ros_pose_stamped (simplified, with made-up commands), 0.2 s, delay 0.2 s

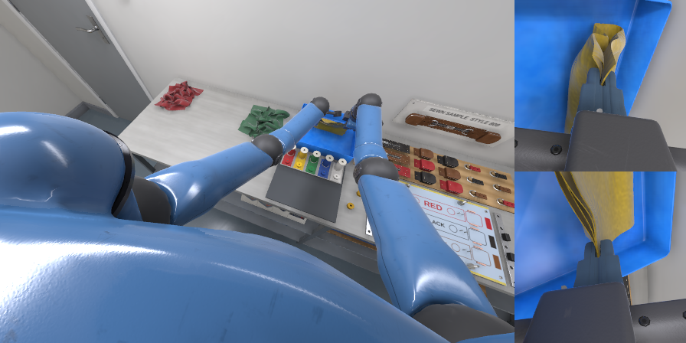R 808 -170 914, 41 0 -91, 91 -1 41, 3. L 807 -6 912, 61 0 -80, 80 0 61, 3. Base. Camera 90 24 1564, 44 17 -88, 36 -93 0
right_pose: {position: {x: 0.8083, y: -0.1700, z: 0.9140}, orientation: {x: 0.694, y: 0.690, z: 0.147, w: 0.147}}
right_gripper: {position: 0.0032}
left_pose: {position: {x: 0.8067, y: -0.0055, z: 0.9116}, orientation: {x: 0.672, y: 0.668, z: 0.225, w: 0.227}}
left_gripper: {position: 0.0030}
base: {forward: 0.0000, left: 0.0000, turn_left: 0.000}

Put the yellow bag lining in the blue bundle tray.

right_pose: {position: {x: 0.7624, y: -0.1698, z: 0.8623}, orientation: {x: 0.703, y: 0.699, z: 0.093, w: 0.094}}
right_gripper: {position: 0.0322}
left_pose: {position: {x: 0.7605, y: -0.0051, z: 0.8604}, orientation: {x: 0.689, y: 0.685, z: 0.166, w: 0.167}}
left_gripper: {position: 0.0320}
base: {forward: 0.0000, left: 0.0001, turn_left: 0.000}
